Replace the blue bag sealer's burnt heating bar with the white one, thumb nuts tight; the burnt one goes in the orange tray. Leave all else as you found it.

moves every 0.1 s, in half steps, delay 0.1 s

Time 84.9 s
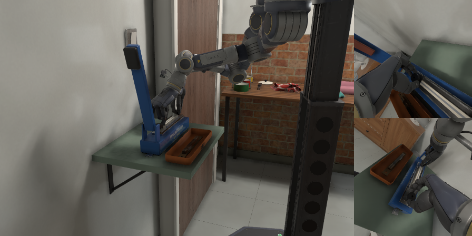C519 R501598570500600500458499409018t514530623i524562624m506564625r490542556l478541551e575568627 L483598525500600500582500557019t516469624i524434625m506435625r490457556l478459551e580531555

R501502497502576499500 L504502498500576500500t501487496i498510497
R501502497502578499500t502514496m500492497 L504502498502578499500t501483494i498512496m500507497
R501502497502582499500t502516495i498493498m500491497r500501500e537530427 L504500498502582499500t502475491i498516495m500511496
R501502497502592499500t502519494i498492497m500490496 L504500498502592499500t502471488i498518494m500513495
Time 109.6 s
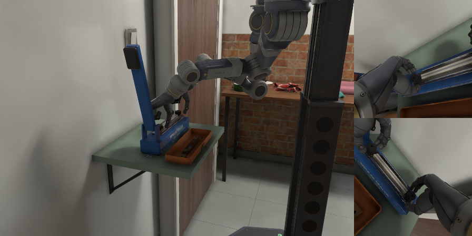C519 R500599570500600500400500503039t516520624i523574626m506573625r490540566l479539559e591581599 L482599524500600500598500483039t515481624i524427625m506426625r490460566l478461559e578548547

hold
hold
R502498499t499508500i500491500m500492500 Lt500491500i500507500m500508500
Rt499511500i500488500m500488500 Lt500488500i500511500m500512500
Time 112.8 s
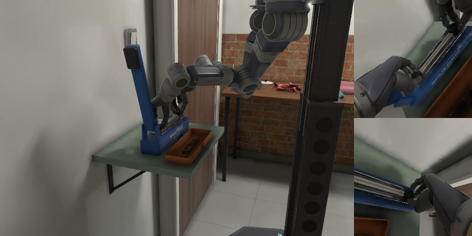C519 R501600571500600501419500559012t516533623i525565625m503553621r490543556l478542551e579579602 L482600522499600499574500432010t530463621i527432625m504444622r490457556l478458551e567557538

Rt504515495i498490497m501497499 L510494520t497487495i498508498m501505498
Rt501499500i501500500m500501500 L509494518t500501500i501499500m500499500
Rt501498500i502501500m500502500 L507494517t499502500i502498500m500498500
R500498500t501497500i501503500m500503500 L506494515t499503500i501497500m500496500
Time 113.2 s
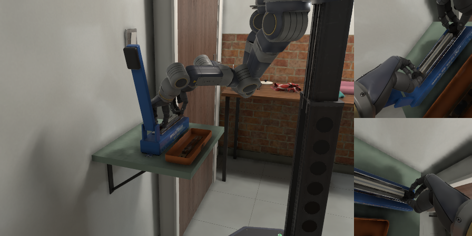C519 R501599571500600500419500559016t515530623i524567626m502554622r490543556l478542551e579579602 L482599522500600499573500432013t531465622i526430625m504443622r490457556l478458551e566557538

Rt501497499i500504499m500505500 L507494512t499503500i500496500m500495500
R501498497500498500500t501490500i500509499m500515502r500498504l500499502 L505490513t492516502i499490500m500483502r500502504l500502504
Rt500489501i499505500m502519503r500499504l501498505 L505480513t488517503i498493500m501479503r500501504l500501503
R501500497499498498500t499494501m503518503r500498507l500499504 L507470508t488512502i498498500m503481502r500502507l501502506
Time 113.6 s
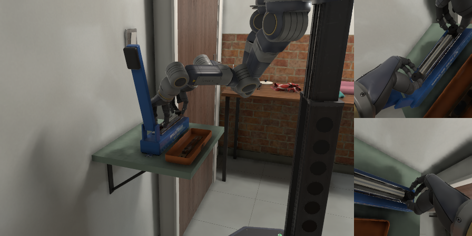C519 R501599570500600500419500559031t516523623i524573625m502565623r490541558l478541552e578579602 L482598524501600500572500431031t527474623i526423625m504433624r490458558l478460553e565557538

Rt499499501m504506502 L518458491500498500500t492505501i498502500m502494501e498488512
R500500496500498500500i500499500m502499501r500500504l500500502 L533446476500494500500t496501500m502501500r500500504l500500503e505486513
R500500496501494502500r500500502 L560448461500492500500t498500500r500500502l500500502e523496508
R503498497500488500500r500500502 L580456448500488500500m500502500r500500502l500500502e534504504
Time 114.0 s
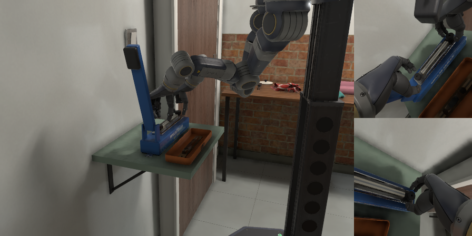C519 R500599570500600500418500557040t515519624i524574625m506575625r490541564l478540556e577578603 L487588521500600500574500433045t517483624i524423625m506422625r490459564l478461558e566555540

R503498497500464500500r500500502l500500502 L579464451500488500500t499500500e531504502
R502500499500442500500 L567470458500490500500e520502502
R503500501500432500500r500500501 L546480470r500500501e511502500
R500498500498434501500l501500501 L527490482499496498500
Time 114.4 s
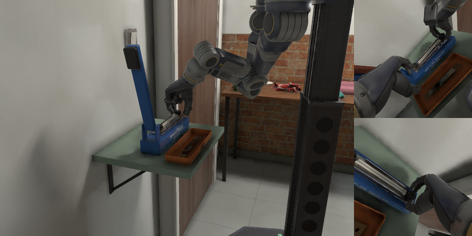C519 R501600570501600500404501528039t515520624i524574625m506574625r490541566l478540558e584580602 L503581511499600500579501439044t516482624i524424625m506424625r490459565l478461559e573556541

R499496498499460503500e523502493 L513496490
L505498496
Rl500499501
hold
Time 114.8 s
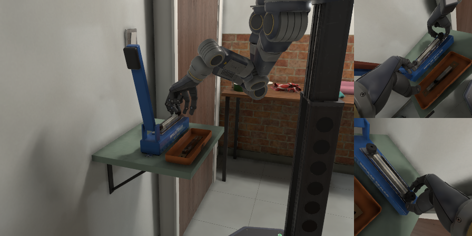C519 R500599570500600500400500504039t515520624i524574625m506574625r490540566l479540559e591581600 L506580509500600500580500440044t516482624i524424625m506424625r490459566l478461559e574556541

Rt500504500i500496500m500496500
R502500499t500512500i500488500m500488500
R501500502i500488500m500488500
Rt500511500i500489500m500489500
R502500499500502500500t500499500i500499500m500498499
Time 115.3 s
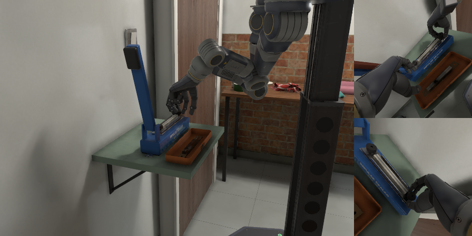C519 R500599570500600500400500504022t515528625i524564626m506565626r490540566l478539560e591581599 L506580509500600500580500440044t516482624i524424625m506424625r490459566l478461559e574556541

R502500499t502522492i498490496m500489494r500500499l501500498
R502500499502502499500t505543478i496479491m499479488r500500497
R502498499500504500500t508554464i495472486m498472483l501500497
R503498501500510500500t508553464i495472486m499471483r500500497
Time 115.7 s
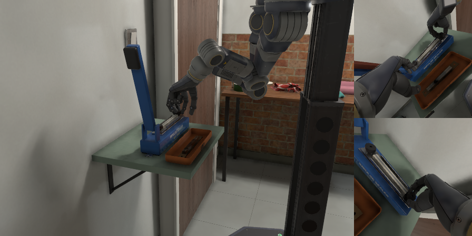C519 R500599570500600500400500505018t516530624i524562625m506564625r490540565l479539559e590581600 L506580509500600500580500440044t516482624i524424625m506424625r490459566l478461559e574556541

R501498502500530500500t509553463i495471485m499469482r500500497l501500497
R501498502500552500500r500500497
R501498502500562500500t509550467i494474487m499470483r500500497l500501498
R502498504500560500500t511547472i495477489m499473485r500500497l500500498
